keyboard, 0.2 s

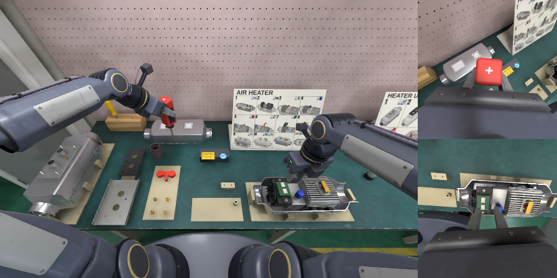R 280 485 260, 0 100 0, 99 0 16, 30. L -151 383 471, 40 76 51, 78 0 -62, 42. Base. Head 0 49. Camera 678, 0 75 66, 100 0 0

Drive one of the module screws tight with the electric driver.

L> d42 r6 s34 e5 x10
